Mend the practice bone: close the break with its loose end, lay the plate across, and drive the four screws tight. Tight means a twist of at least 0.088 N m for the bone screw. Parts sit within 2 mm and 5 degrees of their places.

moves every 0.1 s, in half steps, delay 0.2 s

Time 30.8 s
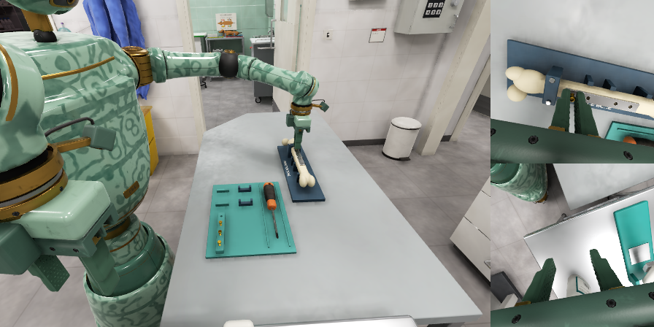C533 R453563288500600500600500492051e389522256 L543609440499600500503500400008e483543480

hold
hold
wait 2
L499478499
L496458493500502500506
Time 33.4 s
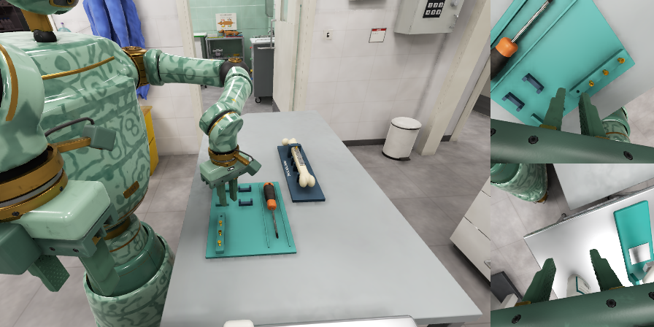C533 R453563288500600500600500492051e389522256 L482607362499600501418500443021e489544435

L494524495
hold
hold
hold
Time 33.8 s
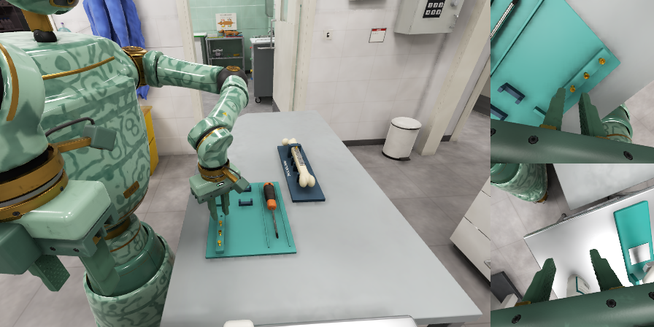C533 R453563288500600500600500492051e389522256 L479611359500600500416500446021e488547432

L499508501
L499518501
L499522501
L499522501
L497522500
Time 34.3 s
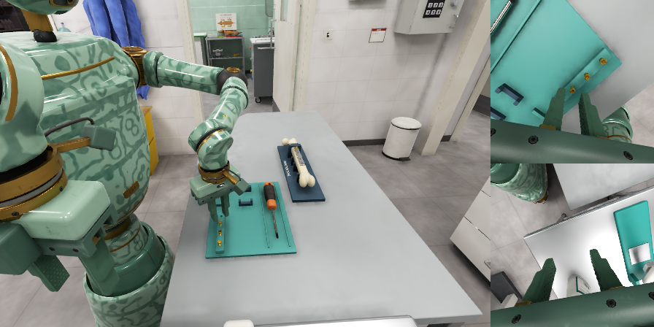C533 R453563288500600500600500492051e389522256 L479614359500600500416500445021e488549432

L497520500
L499512501
hold
hold
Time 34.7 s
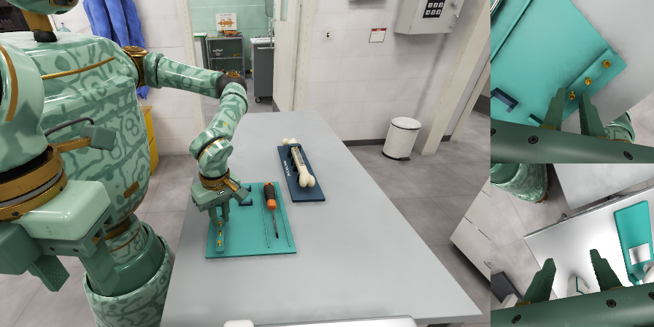C533 R453563288500600500600500492051e389522256 L479619359500600500416500446021e487552432

L500498500500500500485
hold
hold
hold
